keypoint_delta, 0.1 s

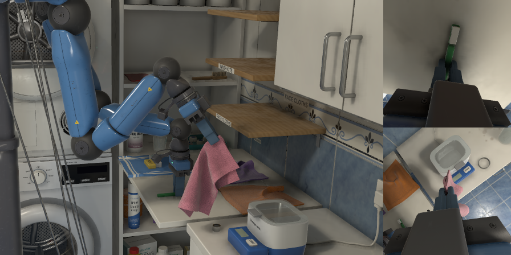R 73 384 1373, 59 80 -10, -16 0 -99, 4. L -22 664 1681, 0 100 1, 32 1 -95, 11. Base. Camera 677, 1 25 97, 100 -3 0

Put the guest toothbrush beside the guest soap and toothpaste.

R500500500499499496500499505 L500493501498500504501500496 B500500500
